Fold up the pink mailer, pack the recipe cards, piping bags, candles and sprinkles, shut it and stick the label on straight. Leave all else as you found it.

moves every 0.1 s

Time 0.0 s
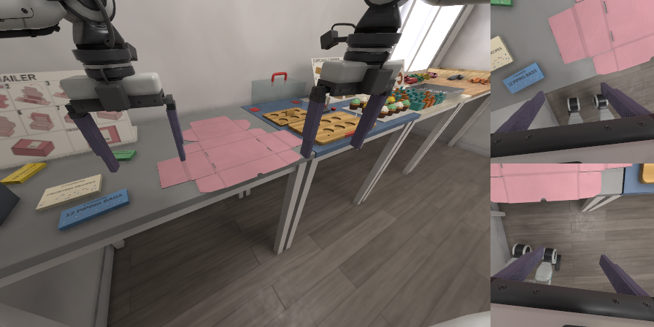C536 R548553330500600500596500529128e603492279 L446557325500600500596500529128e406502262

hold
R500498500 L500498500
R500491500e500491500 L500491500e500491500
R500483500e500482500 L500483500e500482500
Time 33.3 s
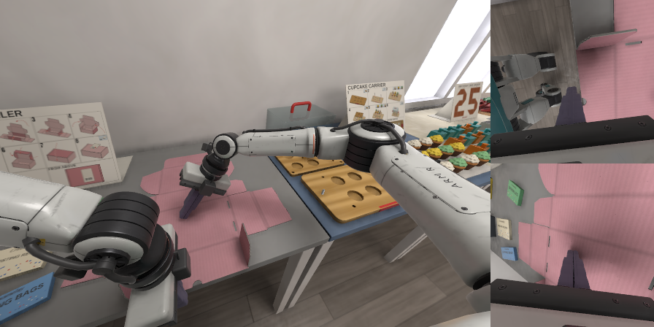C536 R451609327445582483578558525000e559543319 L466610276500600500470500595000e404501261

R500510500 L499507504
R501509500 L498504506
L496502510
L496500512
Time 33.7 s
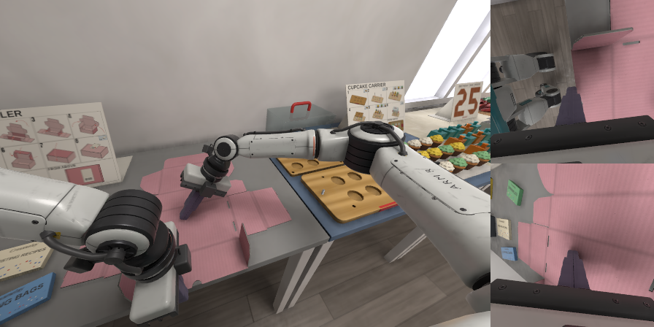C536 R451610327444581483577558524000e560544319 L465612278500600499470501595000e404503262

L497496509
R500509499 L498492508
L499489507
L499486507
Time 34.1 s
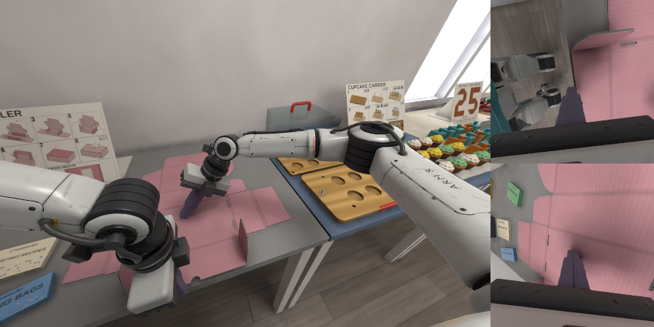C536 R451610328444581483577558525000e560544319 L464609279500600499470501596000e403503261

L498483508
L497481511
L497480514
L496480517
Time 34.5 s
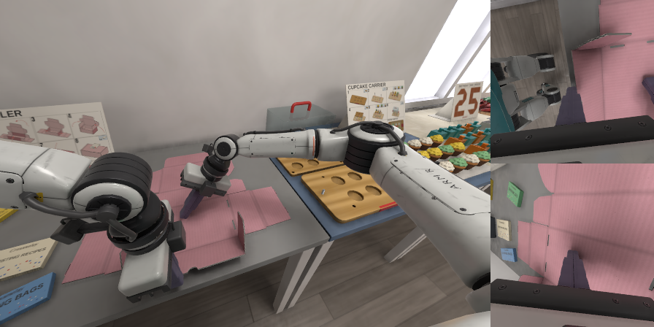C536 R451610328444581484577558525000e560544319 L463601282500600498470502595000e401501258

L495481520
L493483524
L492490526e500499499
L492497527e502501502
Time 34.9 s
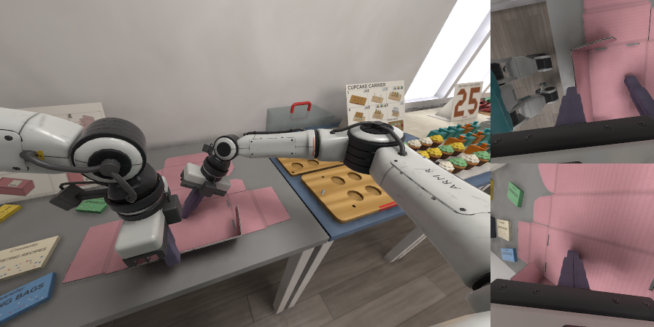C536 R450610328444581484577558525000e560544319 L461594291500600498471502596000e399500257

L492502527
L492504523
L495502514
L498502503
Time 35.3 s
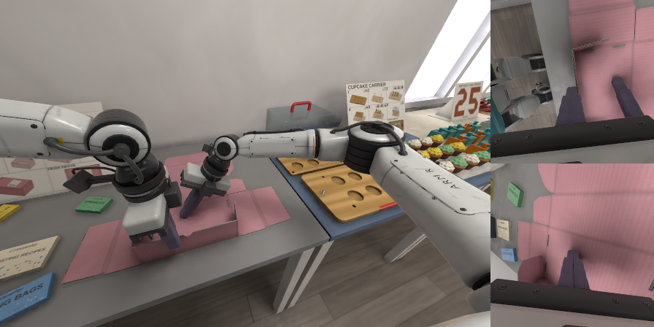C536 R450610328444581483577558525000e560544319 L459595297500600499470501595000e400502258

L504501486
R501507497 L509501471
R501501497 L511504465
R505494498499500497500 L507506465500502500500e500491492
